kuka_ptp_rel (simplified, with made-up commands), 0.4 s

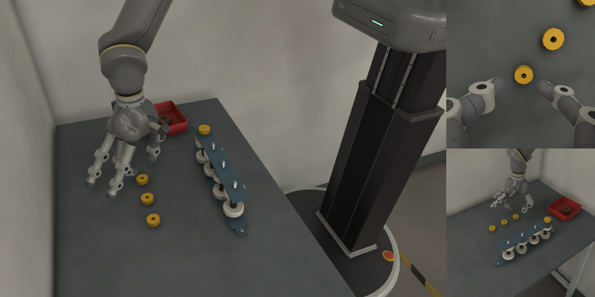R joints 5 67 6 80 -20 39 -37, 680 -10 67, 0 0 -100, 84 54 0, 38, tips 0 -32 176, 30 117 164, 0 30 178, -30 125 157. Torso joints 951. Base. Camera 725 641 629, -29 -72 -63, -94 35 2

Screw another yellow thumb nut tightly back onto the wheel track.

PTP_REL {A1 0.14, A2 2.70, A3 0.50, A4 -2.77, A5 -1.04, A6 0.43, A7 -2.92}
GRIP(38.1)
SET_index({index_x 0.0, index_y 3.6, index_z -2.2})
